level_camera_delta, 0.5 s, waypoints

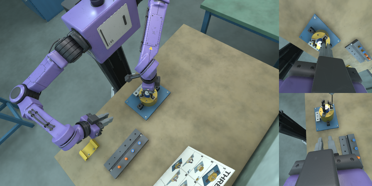R -255 706 212, 47 71 53, 75 0 -67, 20. L -51 720 347, 0 100 0, -16 0 -99, 3. Base. Camera 898, -14 90 42, 99 15 0

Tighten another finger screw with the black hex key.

R500500500500500500500 L498507500500500500497 B500500500
